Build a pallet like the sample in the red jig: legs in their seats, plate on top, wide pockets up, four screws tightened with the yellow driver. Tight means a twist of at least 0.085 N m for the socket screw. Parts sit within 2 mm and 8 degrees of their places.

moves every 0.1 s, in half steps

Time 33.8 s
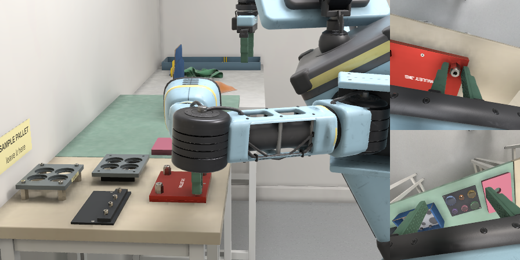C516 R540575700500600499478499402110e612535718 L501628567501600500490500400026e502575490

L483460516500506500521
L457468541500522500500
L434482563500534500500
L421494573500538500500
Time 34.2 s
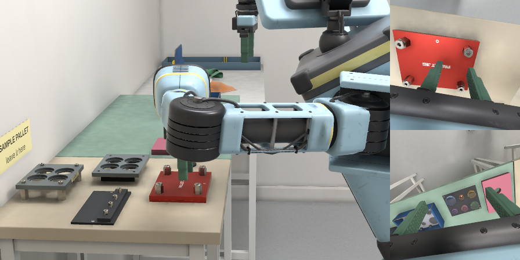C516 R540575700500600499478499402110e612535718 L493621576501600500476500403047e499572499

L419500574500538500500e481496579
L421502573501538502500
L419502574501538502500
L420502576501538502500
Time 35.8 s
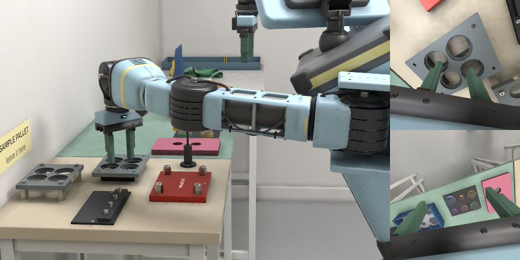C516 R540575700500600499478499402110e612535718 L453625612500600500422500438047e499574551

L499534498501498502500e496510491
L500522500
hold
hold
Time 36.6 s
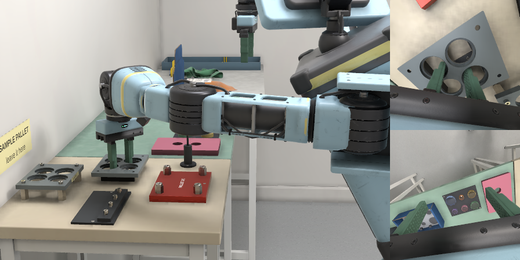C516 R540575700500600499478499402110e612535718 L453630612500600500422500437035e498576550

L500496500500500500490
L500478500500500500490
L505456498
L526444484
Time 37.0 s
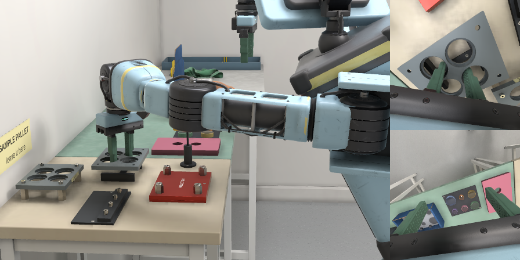C516 R540575700500600499478499402110e612535718 L454624612499600500422500437035e498574549

L550446469
L569466453
L581488446e487492407
L588500443e493498407
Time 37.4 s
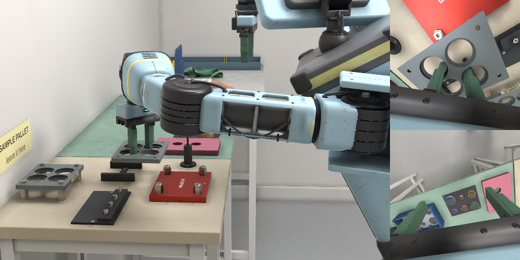C516 R540575700500600499478499402110e612535718 L469618601499600500422499437035e495570531

L590500442e498498418
L590502442e502502422
L586502443e505502429
L566516457e505508452
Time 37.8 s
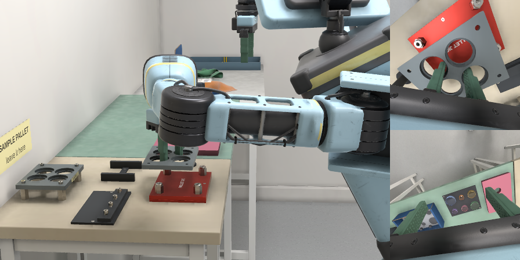C516 R540575700500600499478499402110e612535718 L488618589499600501422499437034e496570514

L541528475
L521528488
L507518497
hold
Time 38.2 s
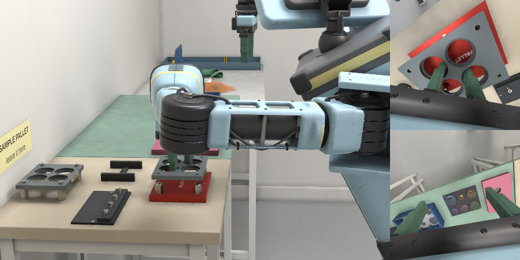C516 R540575700500600499478499402110e612535718 L492623587500600500422500437034e496573510

L500502500
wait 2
L499500498
L501502493
L502502490
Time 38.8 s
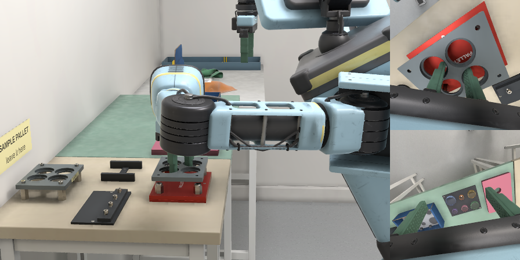C516 R540575700500600499478499402110e612535718 L492624586500600500422500437034e496573509

L501502488
L500502489
L501506493
L502508495
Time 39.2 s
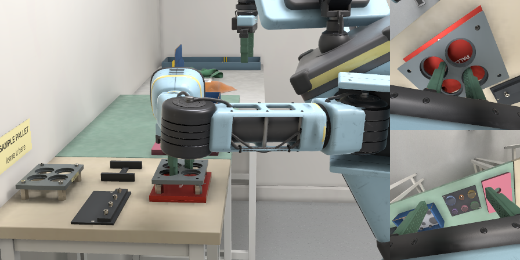C516 R540575700500600499478499402110e612535718 L492625584500600500422500437034e496574507

L501510497
L499508498
hold
L500502500
hold
hold
L500500500
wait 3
L500500500500500500510
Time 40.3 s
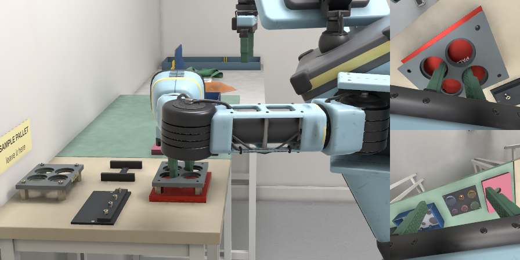C516 R540575700500600499478499402110e612535718 L492626584500600500422500437034e496575507

hold
hold
hold
L500498500
L500482500
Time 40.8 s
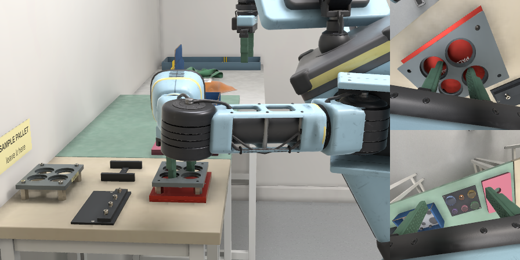C516 R540575700500600499478499402110e612535718 L492626584500600500422500437044e496575507

L496462495
L477456473500486500500
L455462448500470500474
L438478431500462500500
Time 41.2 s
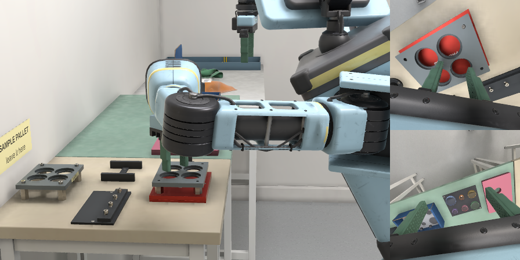C516 R540575700500600499478499402110e612535718 L487618578500600500430500429038e498572502

L430492424500462500500
L429500420500462500500e520496447
L429500420500462500500
L429500420500462500500
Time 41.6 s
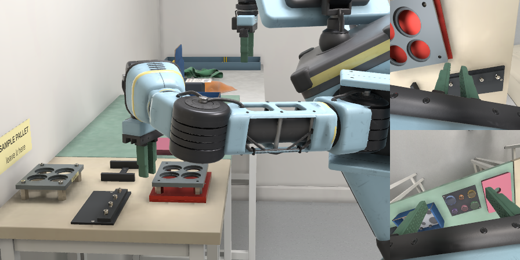C516 R540575700500600499478499402110e612534718 L474617564500600500450500414018e502571491

L431502421499462498500
L430502422500462500500
L433506425500464500500
L451520445498470501500
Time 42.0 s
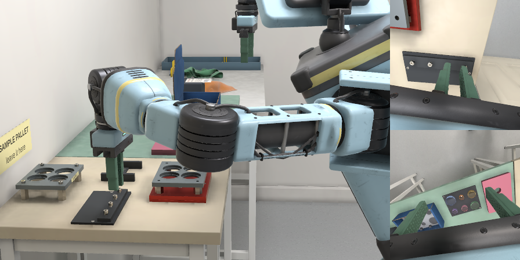C516 R540575700500600499478499402110e612535718 L456618545501600501480501402018e505573485

L473532470498478501500
L489526490498488501500
hold
L500500500
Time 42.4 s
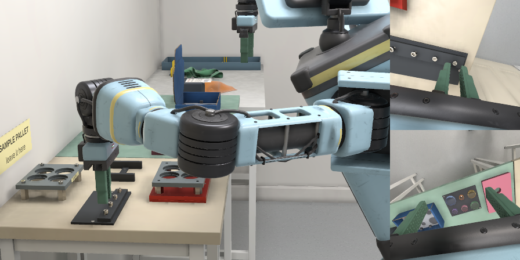C516 R540575700500600499478499402110e612535718 L453622541501600500490500400018e505575485

hold
L500500500
L500512500
L501526502503498501500e502502495
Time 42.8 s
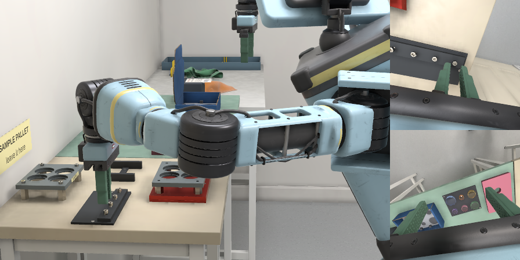C516 R540575700500600499478499402110e612534718 L453623541500600500490500401018e505575484

L501534502e500510496
L500530500e499512498
L502520499
L500506500
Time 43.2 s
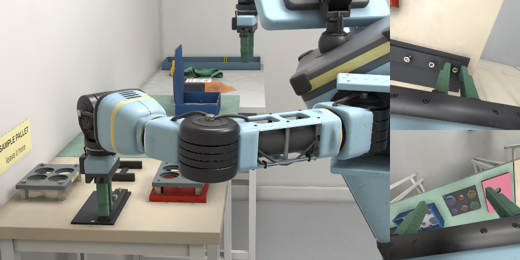C516 R540575700500600499478499402110e612535718 L453629541500600501491501400018e505577483

hold
L500500500500500500482
L500500500
hold
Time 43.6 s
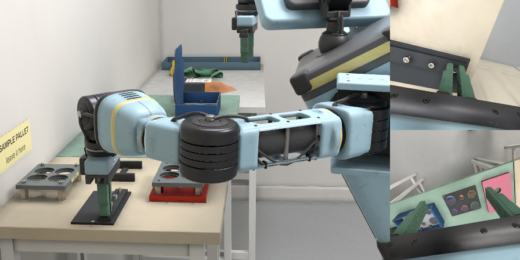C516 R540575700500600499478499402110e612535718 L453630541500600501491501400009e505577483

hold
L500498500
L500480500
L503456501
L512434508
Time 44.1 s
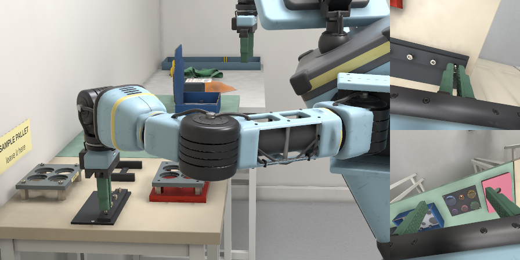C516 R540575700500600499478499402110e612535718 L453625541500600501491501400009e505575483

L527422516
L553444531
L580478545e506482493
L591498551
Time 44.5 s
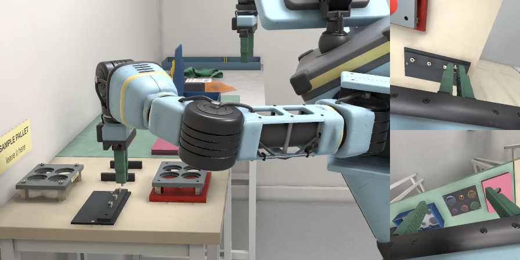C516 R540575700500600499478499402110e612535718 L464614547500600500491500400009e506570483

L594500552
L594502552
L595502554
L595502554
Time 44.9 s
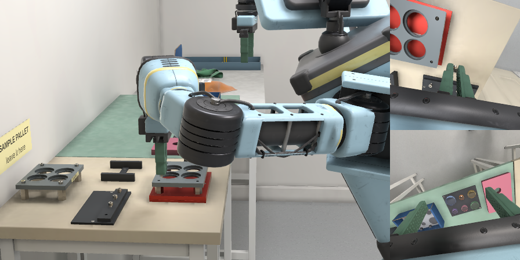C516 R540575700500600499478499402110e612535718 L484614558500600500491500400009e505570484

L591502551
L574508541
L550516528e491498519
L526518514e496496511
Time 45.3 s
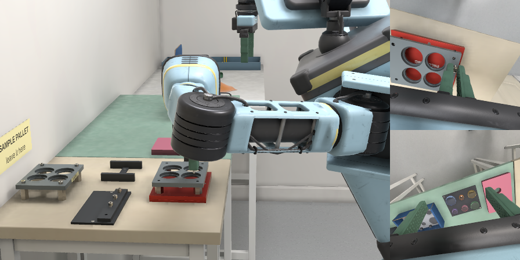C516 R540575700500600499478499402110e612535718 L500615567500600500491500400009e502569490

L507514506e498502505
L500508500
hold
L500502500
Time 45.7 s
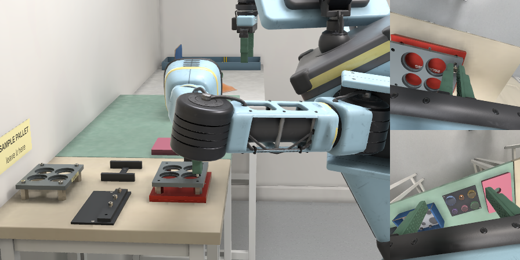C516 R540575700500600499478499402110e612535718 L501617567500600501491501400009e502569490

hold
hold
L500504500
L499508498
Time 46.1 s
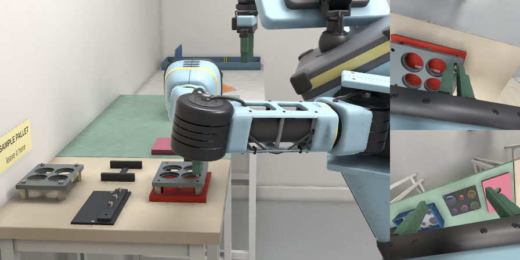C516 R540575700500600499478499402110e612535718 L501618568500600501491501400009e502570490

L499510498
L500512500
L500512500
L500512500
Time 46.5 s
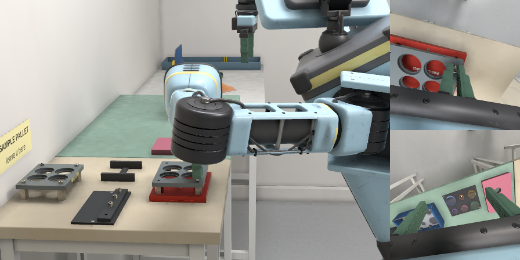C516 R540575700500600499478499402110e612535718 L501620567500600501491501400009e502571490

L500512500
L500510500
L500506500
hold
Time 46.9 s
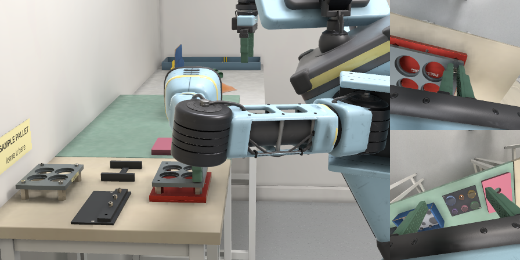C516 R540575700500600499478499402110e612535718 L501622567500600501491501400009e502572490

hold
L500502500500500500510
hold
hold
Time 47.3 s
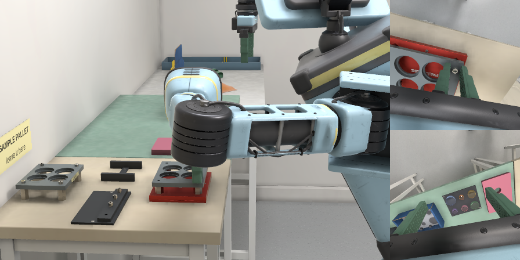C516 R540575700500600499478499402110e612535718 L501622567500600501491501400019e502572490

hold
L497490499
L492472497
L472464491
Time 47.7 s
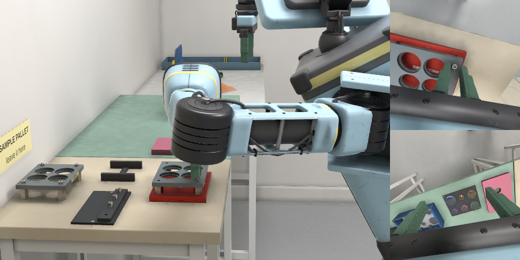C516 R540575700500600499478499402110e612535718 L500618567500600501491501400019e502571490

L437472478
L411486468
L401498466
L398504465e501502497
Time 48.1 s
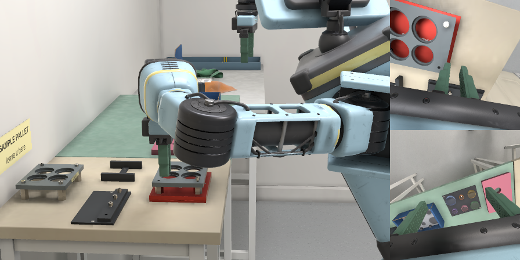C516 R540575700500600499478499402110e612535718 L481616560501600501491501400019e504571487

L400504464498502501500e499498503
L400504464e494500511
L399508467e492502517
L414518471
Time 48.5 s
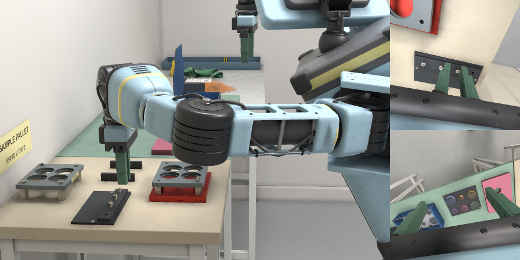C516 R540575700500600499478499402110e612535718 L462617554501600500490500400019e503571489

L446530483
L474534492
L490518498
hold
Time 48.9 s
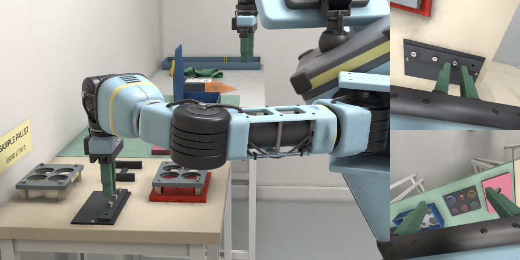C516 R540575700500600499478499402110e612535718 L454622551500600500490500401019e502574491

hold
L501514502
L501528502
L500536500
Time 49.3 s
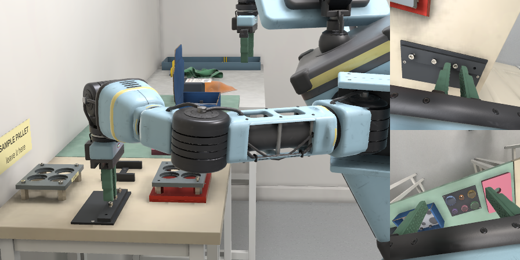C516 R540575700500600499478499402110e612535718 L454626551500600500490500401019e502575491

L500532500
L500520500
L500506500500498500500
hold
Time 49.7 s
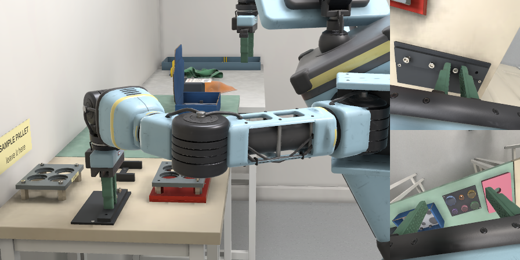C516 R540575700500600499478499402110e612535718 L454630551500600500490500400019e502577491

L500500500500500500482
hold
hold
hold
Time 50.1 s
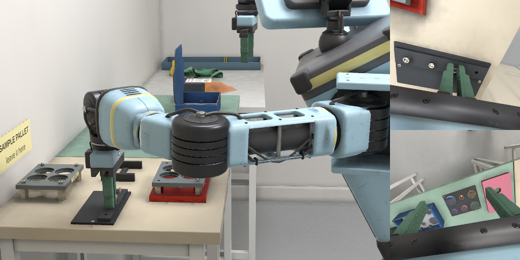C516 R540575700500600499478499402110e612535718 L454630551500600500490500400009e502577491

L500496500
L501478502
L503456503
L513432509e500464504
